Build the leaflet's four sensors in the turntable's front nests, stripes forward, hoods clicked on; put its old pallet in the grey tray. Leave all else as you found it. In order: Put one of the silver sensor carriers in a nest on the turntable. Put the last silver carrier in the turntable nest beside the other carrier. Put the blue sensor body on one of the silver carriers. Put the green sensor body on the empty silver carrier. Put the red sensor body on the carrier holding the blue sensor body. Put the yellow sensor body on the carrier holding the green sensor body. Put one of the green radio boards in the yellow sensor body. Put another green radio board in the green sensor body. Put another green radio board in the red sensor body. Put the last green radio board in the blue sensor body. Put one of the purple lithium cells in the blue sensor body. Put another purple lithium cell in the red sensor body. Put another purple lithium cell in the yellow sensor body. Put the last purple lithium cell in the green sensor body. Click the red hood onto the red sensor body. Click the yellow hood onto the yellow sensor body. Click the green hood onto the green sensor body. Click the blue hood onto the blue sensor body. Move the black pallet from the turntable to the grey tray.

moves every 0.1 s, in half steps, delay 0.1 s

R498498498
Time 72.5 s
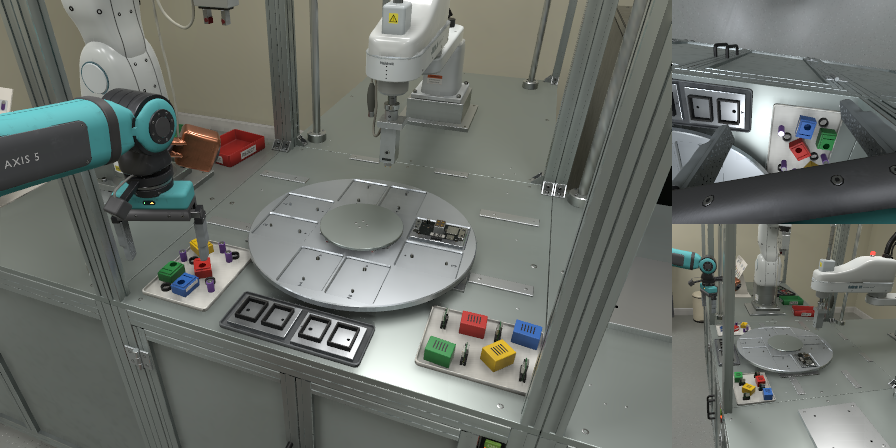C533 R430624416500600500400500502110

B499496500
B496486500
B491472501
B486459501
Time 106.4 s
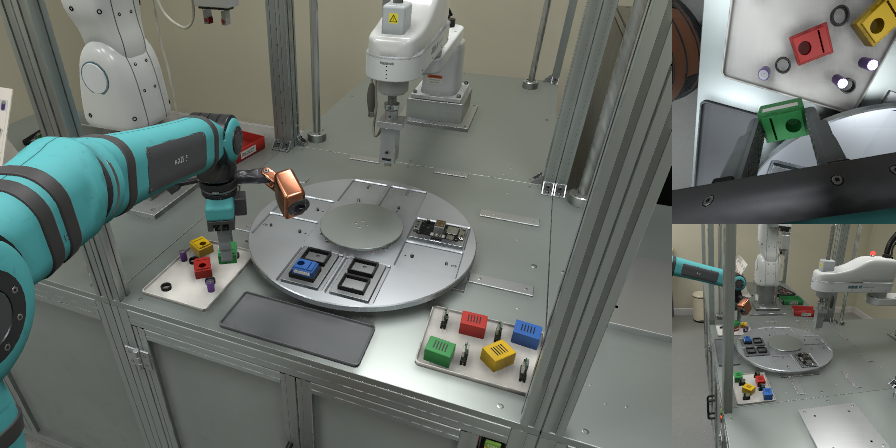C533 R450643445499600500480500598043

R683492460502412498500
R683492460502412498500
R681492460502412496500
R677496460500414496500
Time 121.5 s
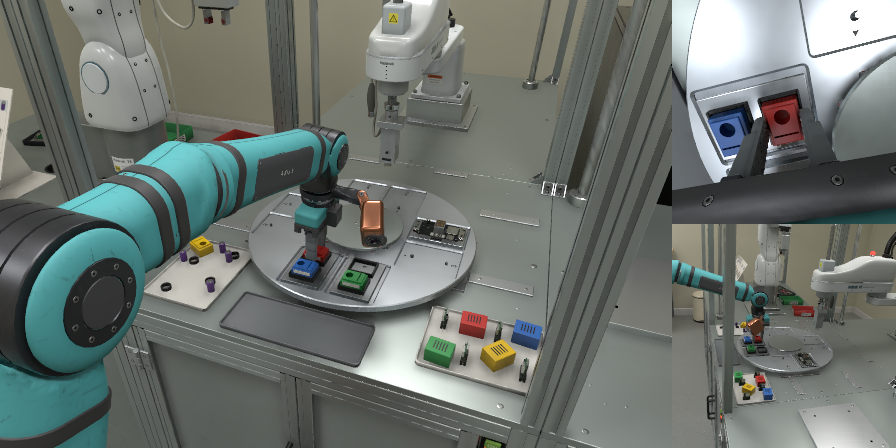C533 R489651455494600508538495592033

R498498498500500500510
hold
hold
hold
R498488498
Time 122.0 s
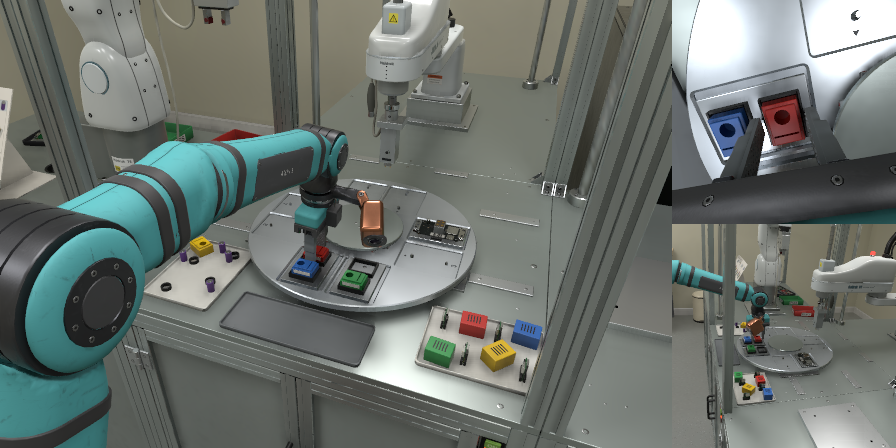C533 R489651455494600508538495592043

R496466500
R478446504500504500500
R440438515498512498500
R401448526496520498500
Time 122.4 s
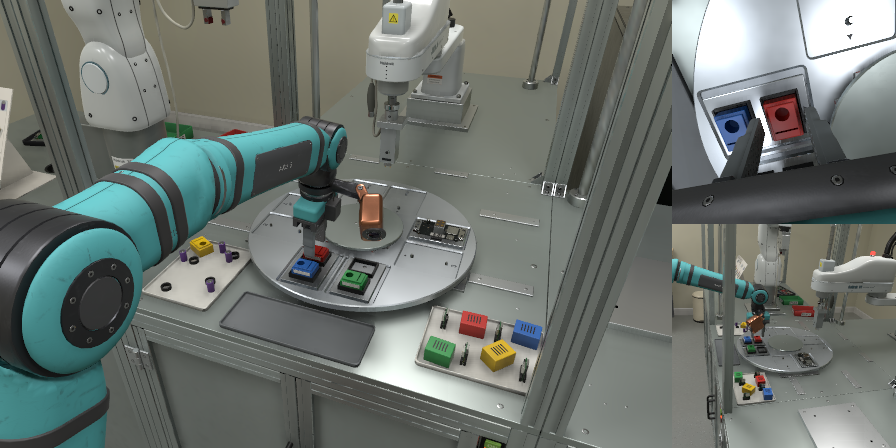C533 R488646456494600508539495592043

R371474537496526496500
R353496541494530496505
R347512543494532498500
R343518543494532498500
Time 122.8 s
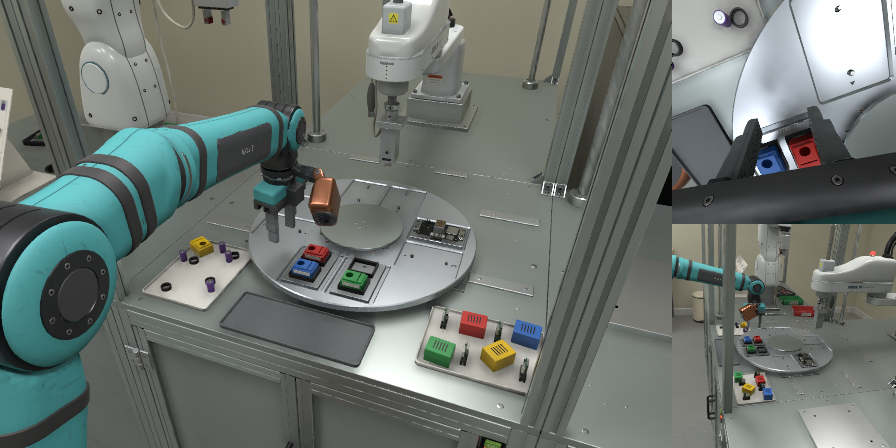C533 R469642461497600506551496586048

R343520543494532498500
R343520543496532498500
R345520543496532500500
R357518539496530500500
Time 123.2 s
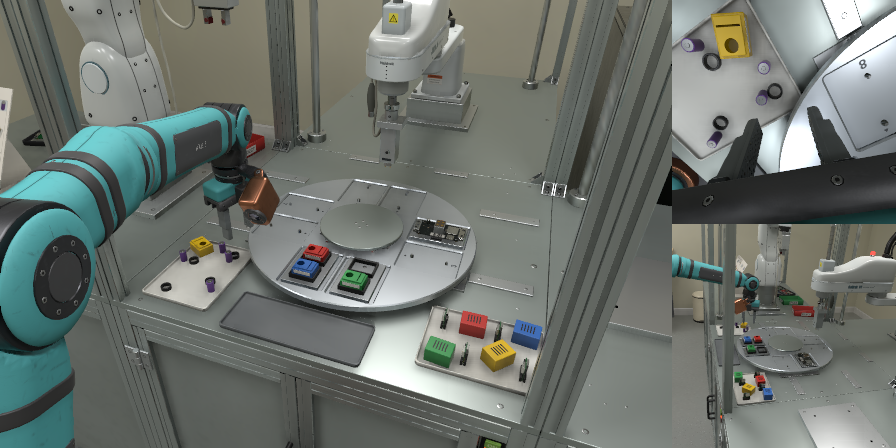C533 R446646468500600503565498576048

R379516533496526500500
R410512524496518500500
R446504513
hold
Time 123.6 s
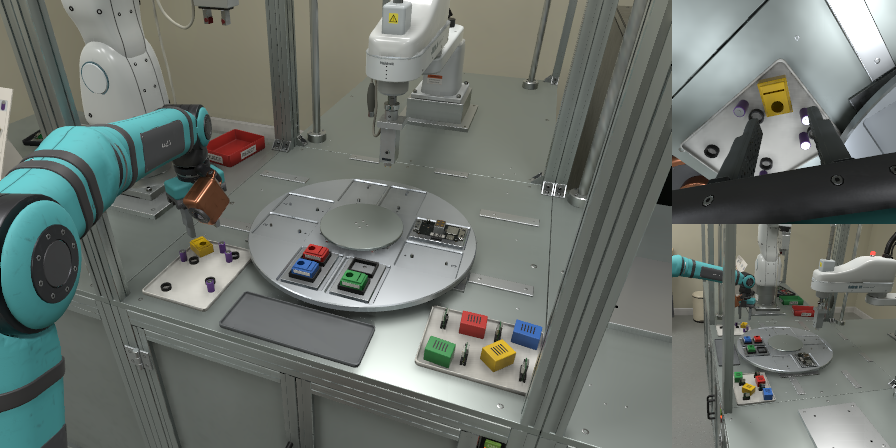C533 R428648473501600501574499567048

R490500500500502502500
hold
hold
hold
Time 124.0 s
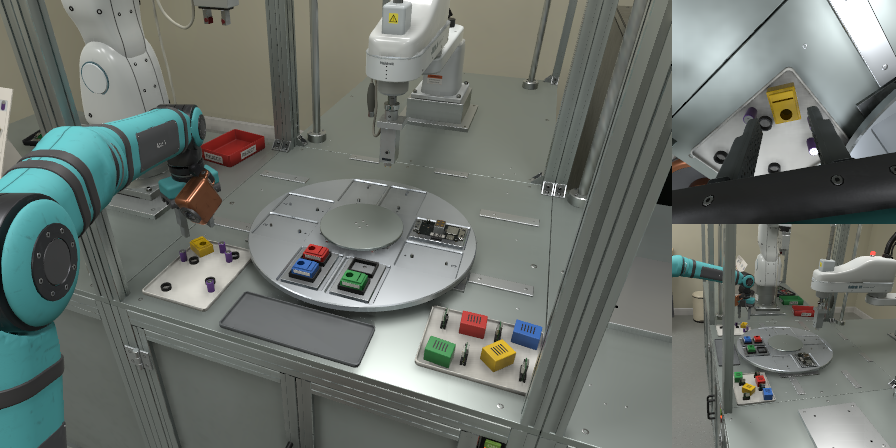C533 R426649474500600500575500566048

hold
hold
R502498500
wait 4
R500516498
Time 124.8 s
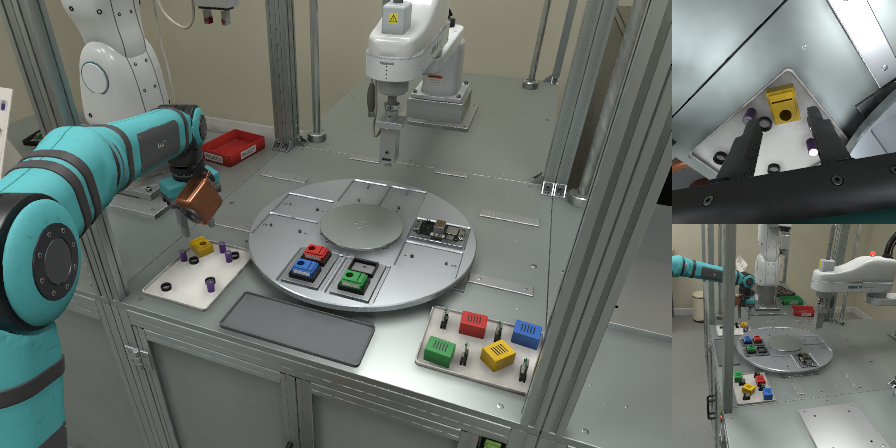C533 R426649474500600500575500566048

R500532498
R500544500
R500544500
R500538500
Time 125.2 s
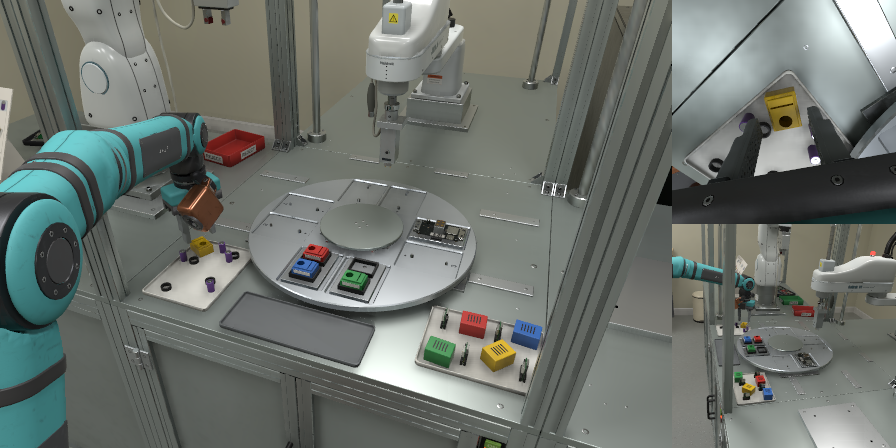C533 R426654474500600500575500566048

R500534498
R500522498
hold
hold
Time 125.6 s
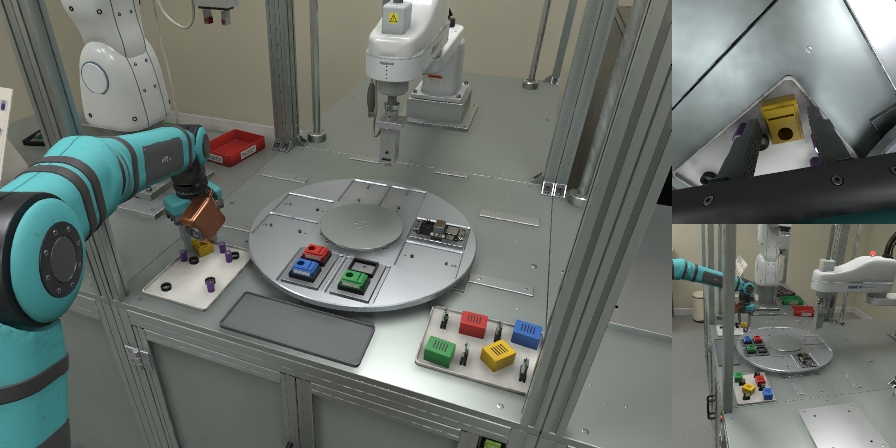C533 R426659474500600500575500566048

R500500498500500500474
R500498498
hold
hold
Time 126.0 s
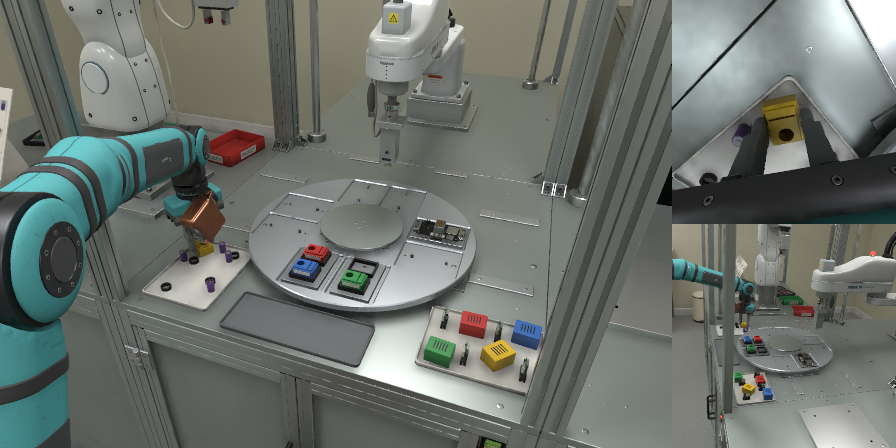C533 R426659474500600500575500566033

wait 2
R500478498
R504454498500496500500
R516422494500480500500
R532404487500462500500
R554416479500438500500
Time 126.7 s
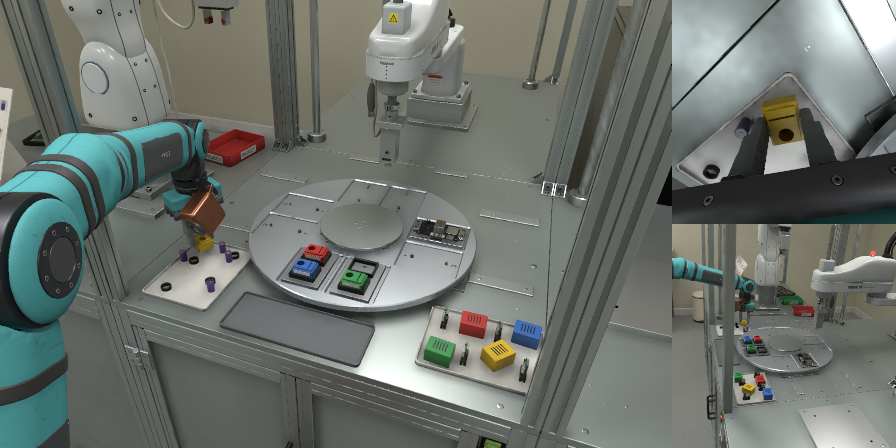C533 R426654474500600500574500568033

R571442475500418500500
R581470472500404500500
R585486470500398498500
R587490470502396498500
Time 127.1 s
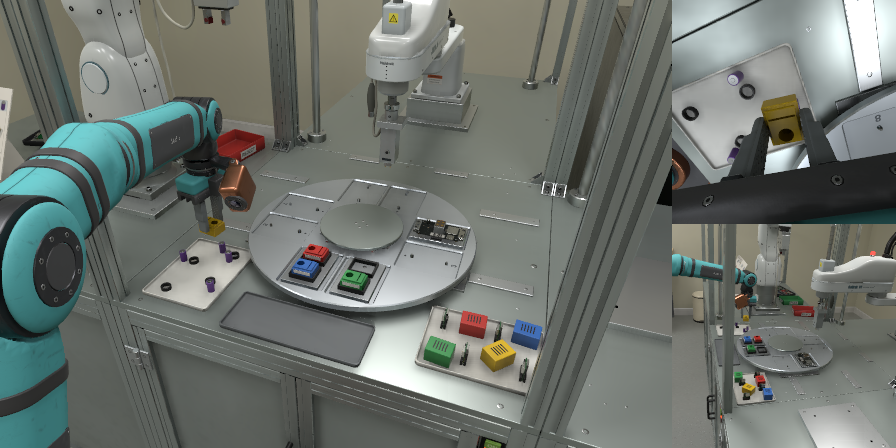C533 R436644471499600500544500590033

R587492468502396498500
R587494468502396498500
R587494470500396498500
R587494470500396498500
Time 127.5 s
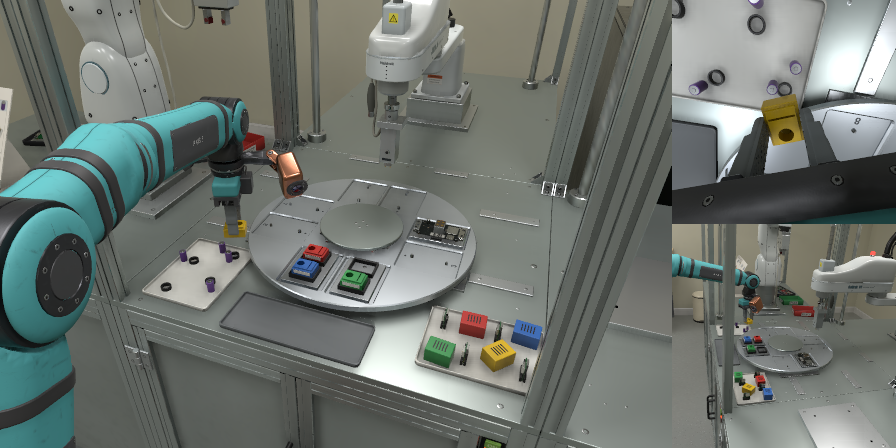C533 R449643467500600500490500599033

R587494470500396500500
R587494468502396500500
R587494468502396500500
R587494468502396498500
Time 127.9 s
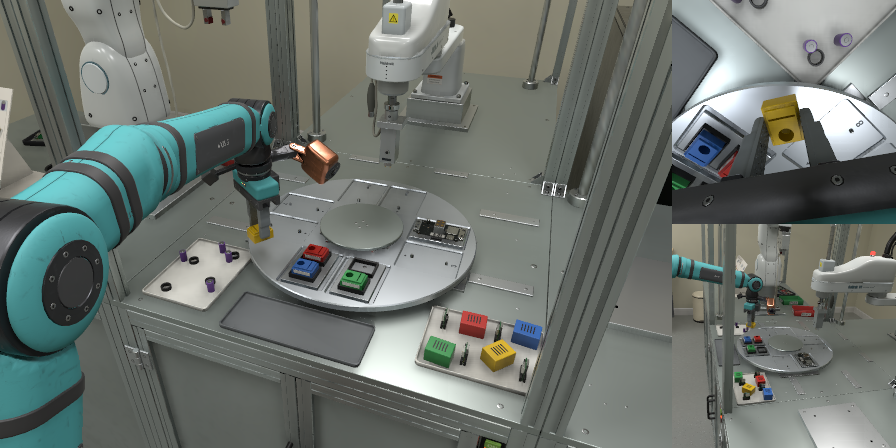C533 R462643462500600500439500579033

R585494468500396498500
R587494468500396498500
R585494470500396500500
R587494470500396500500
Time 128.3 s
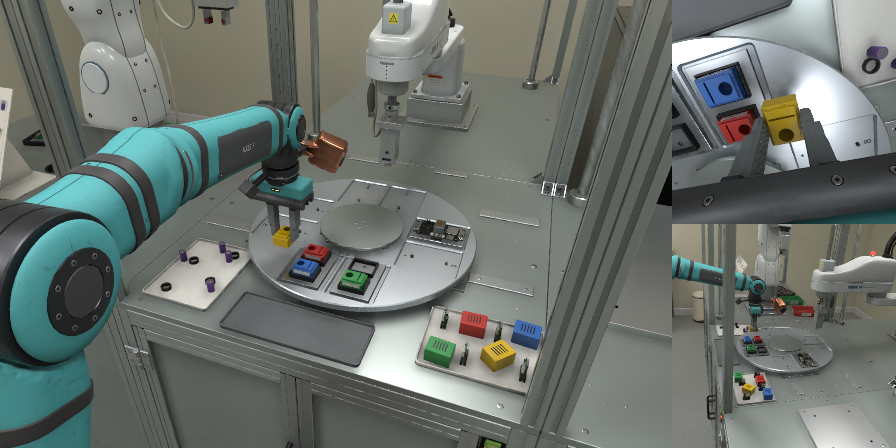C533 R476642458500600500406500535033

R587494470500396500500
R587494468500396500500
R587494468500396500500
R585492468500396500500
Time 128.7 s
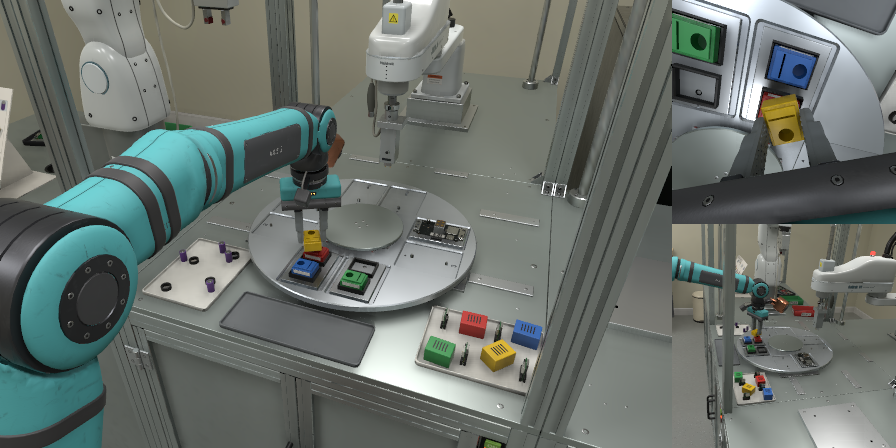C533 R489642454500600500402500481033

R585494470500396500500
R585496470500396500500
R583500470500400500500
R571510475500414500500
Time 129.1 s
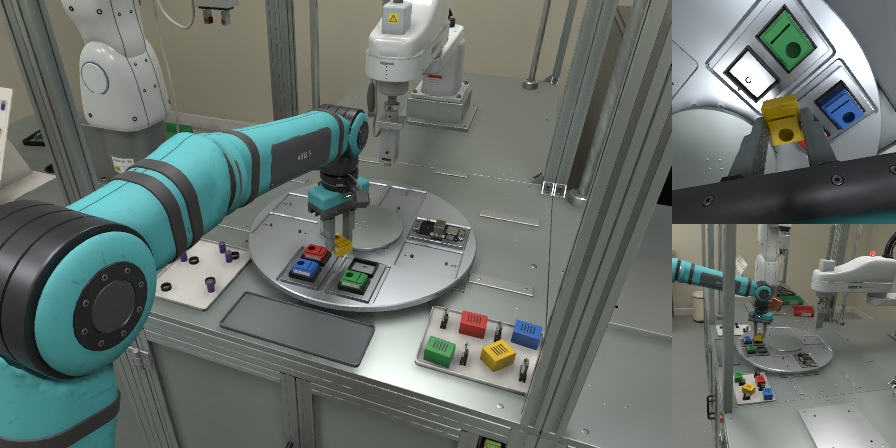C533 R503641449500600500427500432033

R554518479500434498500
R532518487500460498500
hold
R504504496500492500500
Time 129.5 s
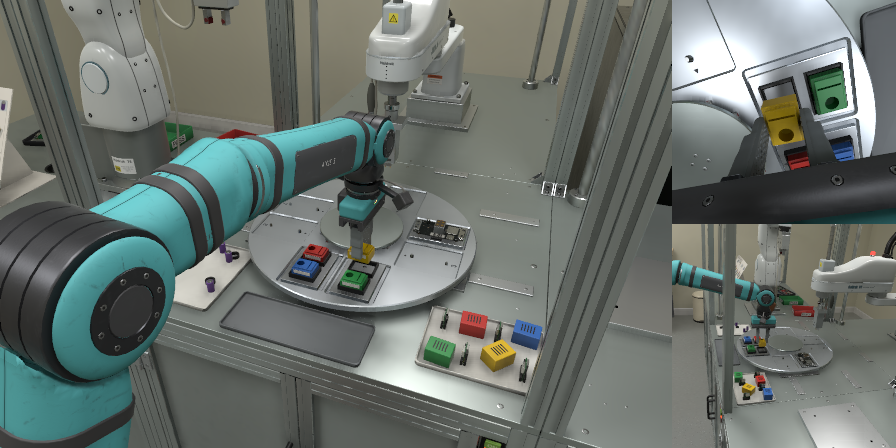C533 R512644446500600500459500409033

hold
R500498498500498500500
hold
hold
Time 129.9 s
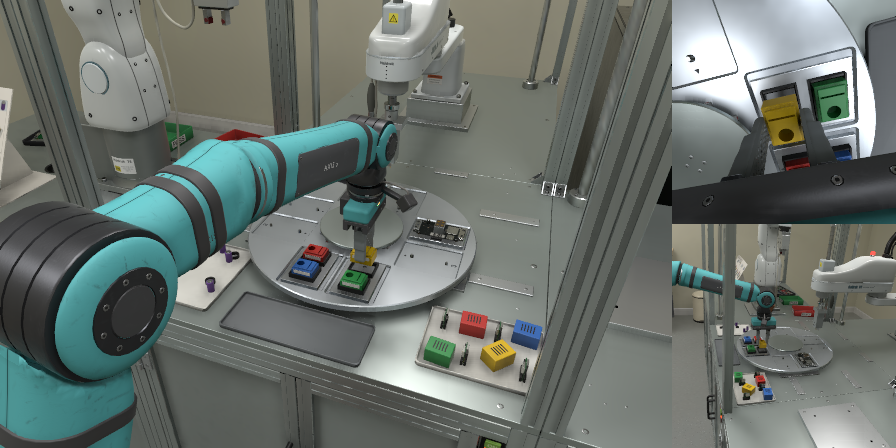C533 R513645446500600500462500407033

R498510498
R498524500
R498530500
R498528500
R498522498
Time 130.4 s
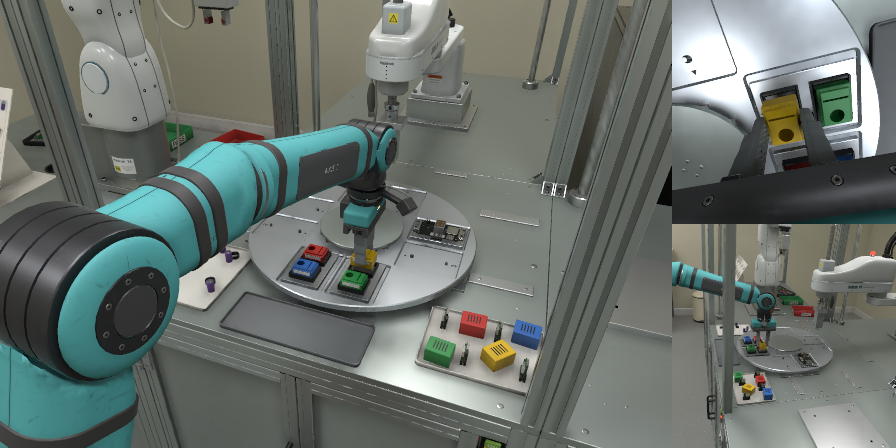C533 R513648446500600500462500407033

R498518498
hold
hold
R498500498
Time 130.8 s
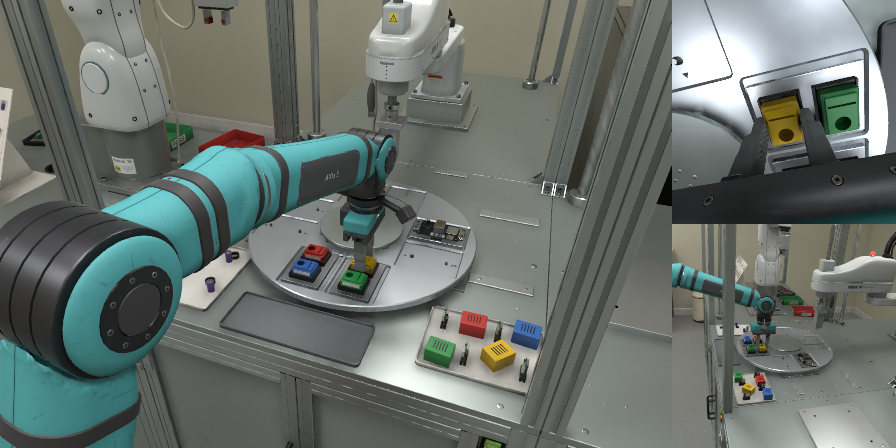C533 R513651446500600500462500407033

hold
hold
R498500498500500500510
hold
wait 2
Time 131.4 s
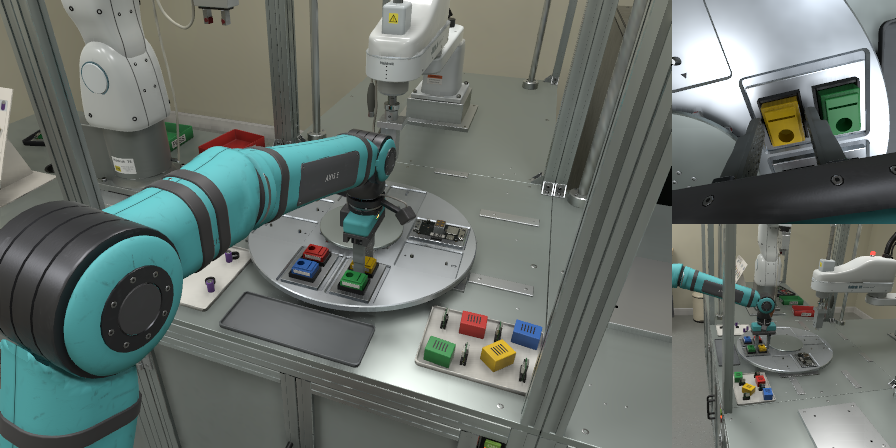C533 R513652446500600500462500407043

R500482498
R500458496
R510432490500512500500
R523414476502534500500
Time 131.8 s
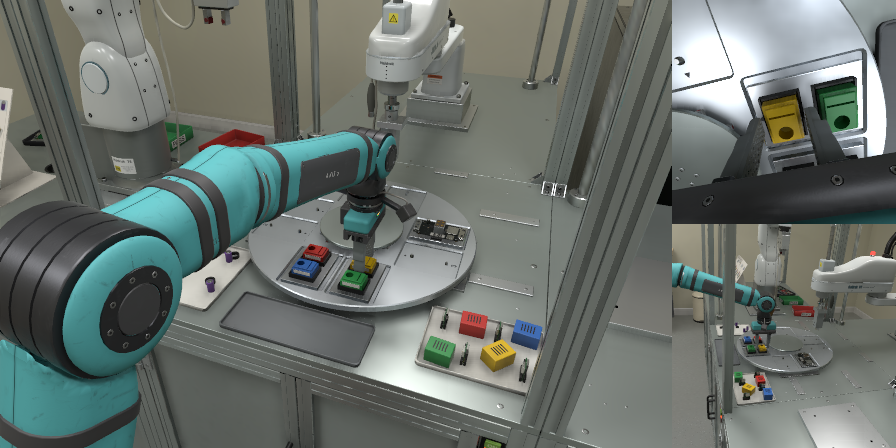C533 R513649446500600500462500407043

R543426459500558500500
R559456447500576500500
R567488439500586500480
R571510435500592500500
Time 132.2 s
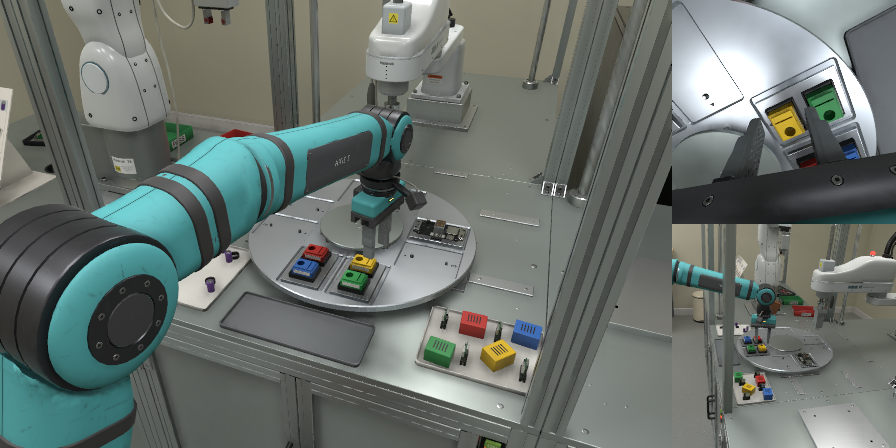C533 R520639440500600500437500422043

R573520432500594500500
R573522432500594498500
R575524434500594498500
R573524434500594498500
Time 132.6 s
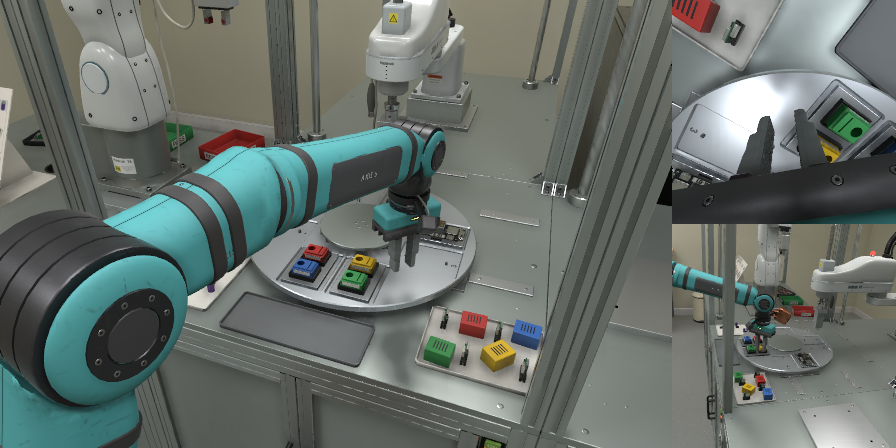C533 R531642431499600500408499461023

R573524434500594498500
R571524435500592498500
R565522441500584500500
R553518449500570500500
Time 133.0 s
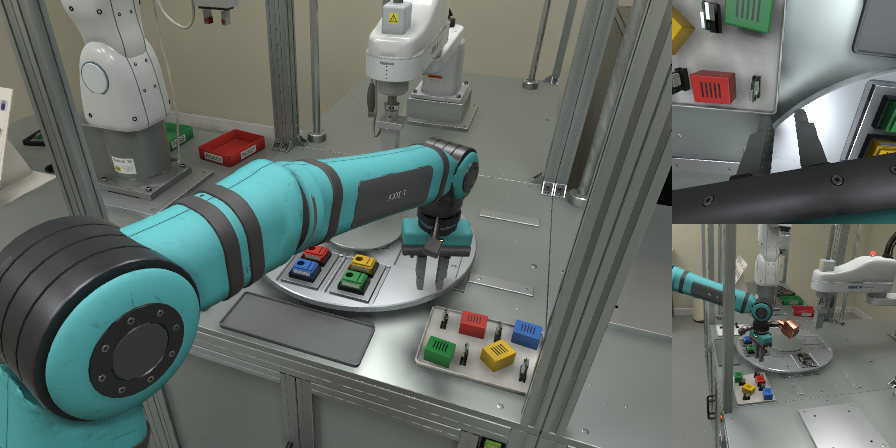C533 R543646421500600500401500510023

R537510465500550500500
hold
R508500490
hold
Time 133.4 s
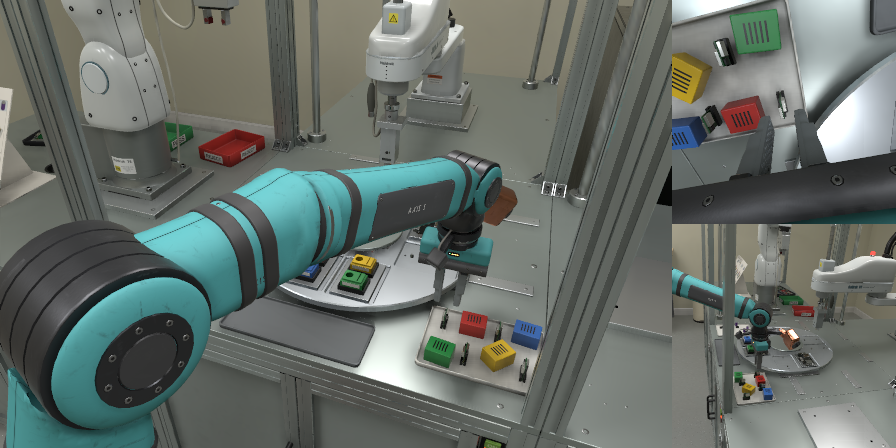C533 R548649416499600501407499536023

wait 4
R498496498
R496494498
hold
hold
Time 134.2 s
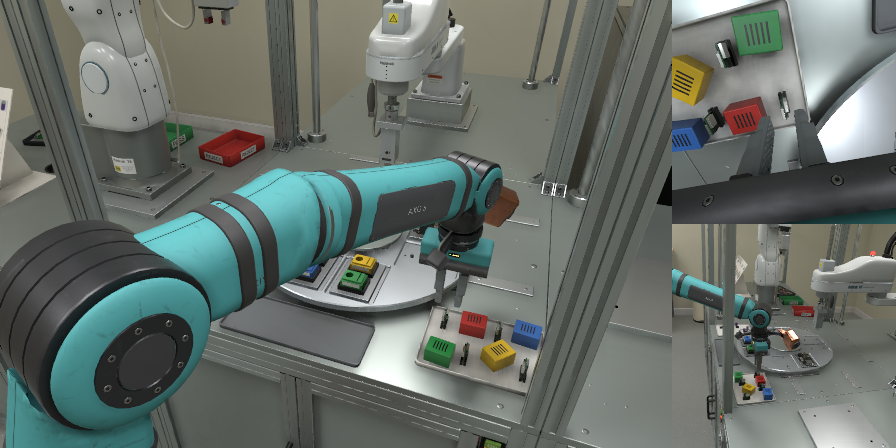C533 R549649415500600500407499537023

hold
hold
R498520500
R498542500
R498554500
